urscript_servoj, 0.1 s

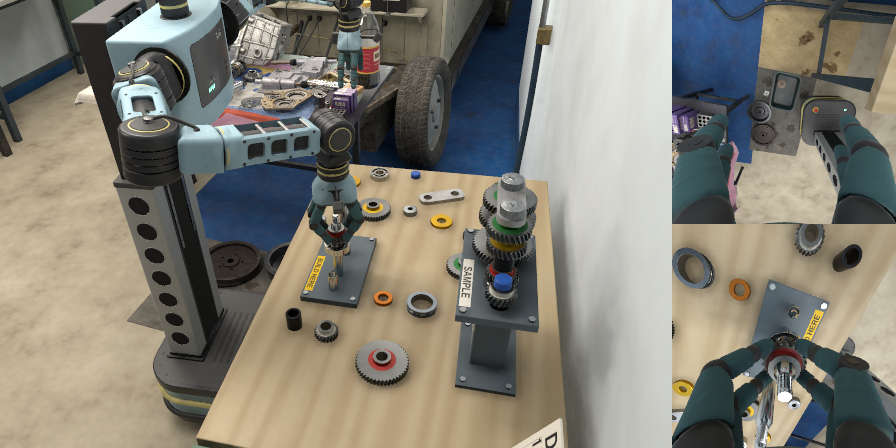R joints 101 67 -108 107 -88 82 23, 451 -317 128, 0 0 -100, -96 -29 0, 20, tips 20 -17 129, 19 19 130, -19 19 130, -19 -19 130. L joints 127 93 -126 122 -91 92 -60, 364 375 165, 0 0 -100, 0 -100 0, 112, tips 19 66 131, 19 -66 131, -19 -66 131, -19 66 131. Torso joints 730. Base. Camera 652 -1207 828, -18 78 -60, 98 19 -5
servoj([1.7689, 1.1682, -1.8899, 1.8732, -1.5402, 1.4228, 0.3975]) # right
rq_move(210) # right
set_thumb([0.020, -0.017, 0.129]) # right
set_index([0.019, 0.019, 0.130]) # right
set_middle([-0.019, 0.019, 0.130]) # right
set_ring([-0.019, -0.019, 0.130]) # right
servoj([2.2184, 1.6250, -2.1952, 2.1338, -1.5810, 1.6040, -1.0505]) # left
rq_move(0) # left
set_thumb([0.019, 0.066, 0.131]) # left
set_index([0.019, -0.066, 0.131]) # left
set_middle([-0.019, -0.066, 0.131]) # left
set_ring([-0.019, 0.066, 0.131]) # left
set_torso([0.730])
set_base([0.000, 0.000, 0.0000])

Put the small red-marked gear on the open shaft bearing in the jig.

servoj([1.7359, 1.1671, -1.9026, 1.8686, -1.5661, 1.3826, 0.3981]) # right
rq_move(245) # right
set_thumb([0.018, 0.007, 0.117]) # right
set_index([0.021, -0.021, 0.103]) # right
set_middle([-0.017, -0.022, 0.102]) # right
set_ring([-0.017, 0.022, 0.103]) # right
